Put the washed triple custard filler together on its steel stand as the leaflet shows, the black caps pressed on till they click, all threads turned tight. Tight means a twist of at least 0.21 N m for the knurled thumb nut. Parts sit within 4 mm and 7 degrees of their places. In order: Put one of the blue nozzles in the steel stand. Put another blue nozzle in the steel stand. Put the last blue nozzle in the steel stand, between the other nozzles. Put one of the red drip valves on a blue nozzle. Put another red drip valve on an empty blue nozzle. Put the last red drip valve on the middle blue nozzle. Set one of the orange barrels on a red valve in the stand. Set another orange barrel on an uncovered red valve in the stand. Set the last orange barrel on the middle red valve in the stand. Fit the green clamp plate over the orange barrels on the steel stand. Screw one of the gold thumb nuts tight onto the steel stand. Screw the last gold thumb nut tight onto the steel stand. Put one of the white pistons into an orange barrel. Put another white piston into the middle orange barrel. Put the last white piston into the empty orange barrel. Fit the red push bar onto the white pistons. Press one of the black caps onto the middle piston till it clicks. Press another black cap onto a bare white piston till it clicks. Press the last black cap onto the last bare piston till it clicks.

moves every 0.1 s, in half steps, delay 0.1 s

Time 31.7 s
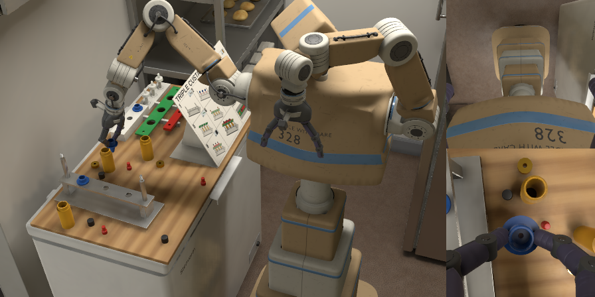C539 R395802637474595515550500586021t500482646i500519646e444698652 L534740545500600500407500536126t500575646i500426647e596681569

R523494394500486500500
R524496399500488500500
R525506403498488500500
R522518415498488500500
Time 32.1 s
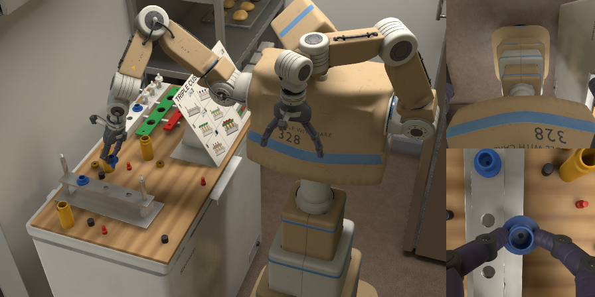C539 R399802615473595513542499591021t500482646i500519646e440699640 L534740545500600500407500536126t500575646i500426647e596681569

R516528444
R508530473498496500500
R504518491
hold
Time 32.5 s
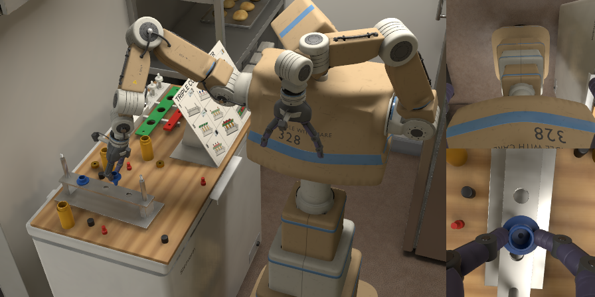C539 R401808605473596512538499593021t500482646i500519646e437703633 L534740545500600500407500536126t500575646i500426647e596681569

hold
hold
R520502494
R535506487
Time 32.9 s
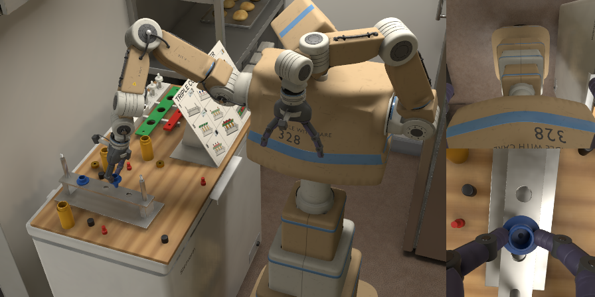C539 R401808604473596511537500593021t500482646i500519646e436703632 L534740545500600500407500536126t500575646i500426647e596681569

R544510485500500498500
R542512485
R529516490500500498500e486520487
R515520497e480528496
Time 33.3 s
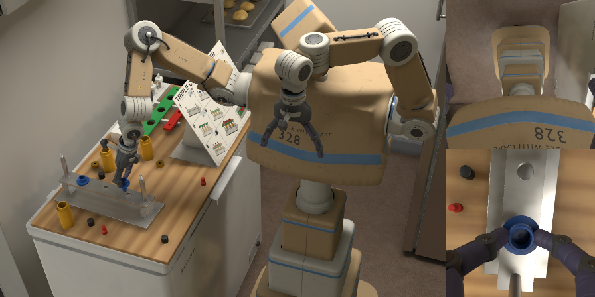C539 R409811601473596511537499593021t500482646i500519646e436704629 L534740545500600500407500536126t500575646i500426647e596681569

R506528501e481530494
R504532501e485524486
R504532501e485526484
R504528501
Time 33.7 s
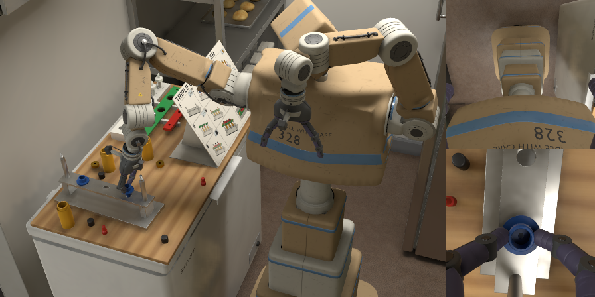C539 R410818601474596512537499593021t500482646i500519646e432709627 L534740546500600500407500536126t500575646i500426647e596681569

R502518502
Rt500511496i500485495
R502498500
hold
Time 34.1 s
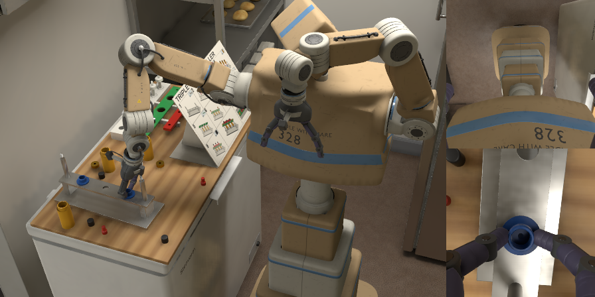C539 R410821601474596512537499593021t500481646i500519646e431711626 L534740545500600500407500536126t500575646i500426647e596681569

Rt500508497i500489497
Rt500503499i500496499
Rt500499500i500501500
Rt500497500i500503500
Rt500495500i500505500
Ri500504500
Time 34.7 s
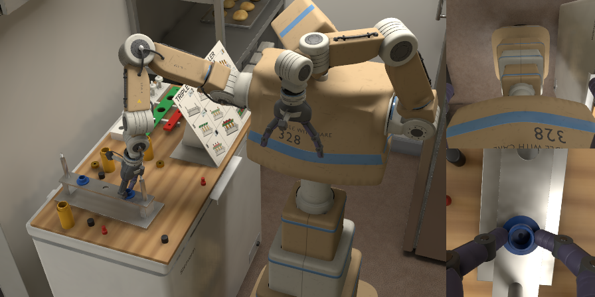C539 R410821601474596512537499593025t500479646i500520645e431711626 L534740545500600500407500536126t500575646i500426647e596681569

hold
Ri500503501
Ri500503501
Ri500503501
Ri500503501
Ri500504501
Rt500499500i500501501
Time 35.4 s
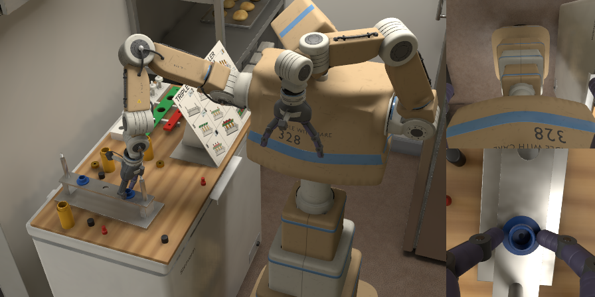C539 R410822601474596512537499593032t500476646i500525646e431711626 L534740545500600500407500536126t500575646i500426647e596681569

R503494503t500496500i500503500
R503478503t500496500
R502462502t500496500
R500450510502502502500
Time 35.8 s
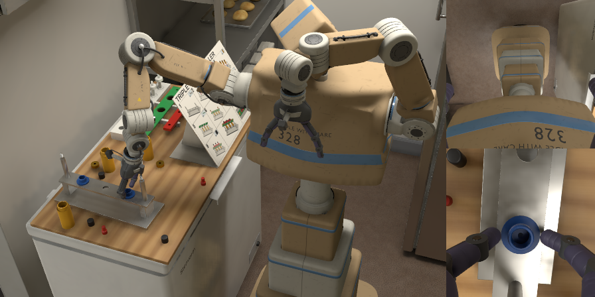C539 R410818601474596511537499593039t500472646i500527646e432709628 L534740545500600500407500536126t500575646i500426647e596681569

R497452524502504502500
R489464553502508502500
R479478579502512502500
R475492597503516505500
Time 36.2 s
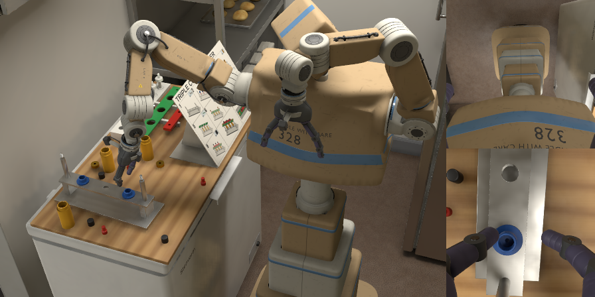C539 R407811611473595513542499591040t500471646i500528646e435705639 L534740545500600500407500536126t500575646i500426647e596681569

R474498603503516507500
R475498605505516507500
R478498604505516507500
R480498604505518507500
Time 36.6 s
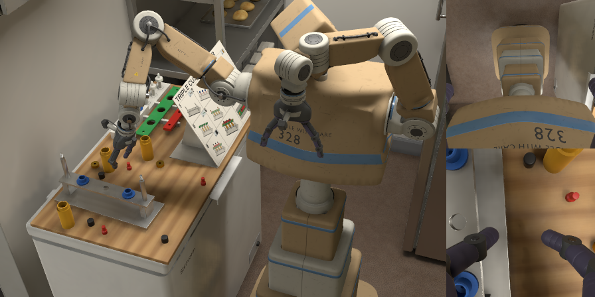C539 R401811632471594518553500585041t500471646i500528646e439705652 L534740545500600500407500536126t500575646i500426647e596681569

R483498607505518505500
R485500609505518505500e520492531
R485500609505518507500
R489498608505518507500
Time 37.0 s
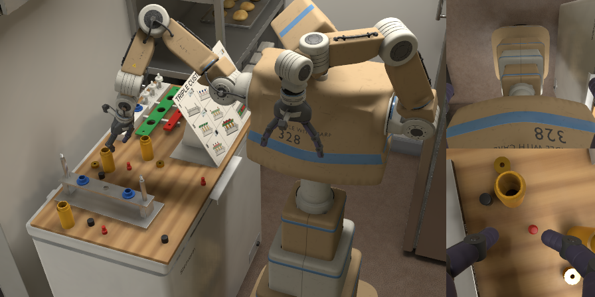C539 R397812655470592525563500577041t500471646i500528646e443703659 L534740545500600500407500536126t500575646i500426647e596681569

R492498605505518505500
R495498607505518505500
R497500610505518505500
R500500606507518506500
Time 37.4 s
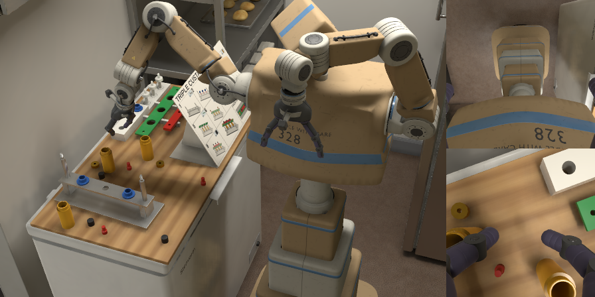C539 R395812677471590531573500569041t500471646i500528646e447703665 L534740545500600500407500536126t500575646i500426647e596681569

R504500607507518506500
R508498606505518505500
R509498608505520505500
R513500609507520506500
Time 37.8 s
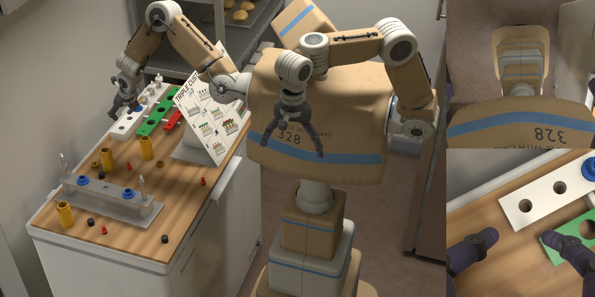C539 R396813700473588539582500558041t500471646i500528646e449706670 L534740545500600500407500536126t500575646i500426647e596681569

R517500604507518506500
R518500604507518504500
R521502603507518504500e502530527
R522514597507518504500
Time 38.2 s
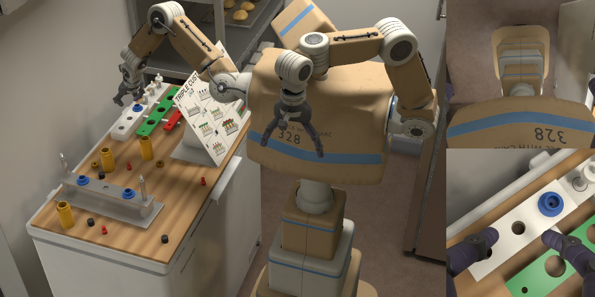C539 R399814722476585546588500547041t500471646i500528646e450710675 L534740545500600500407500536126t500575646i500426647e596681569

R521524582505516503500
R514532556503510503500
R506532528503506503500
R505520507
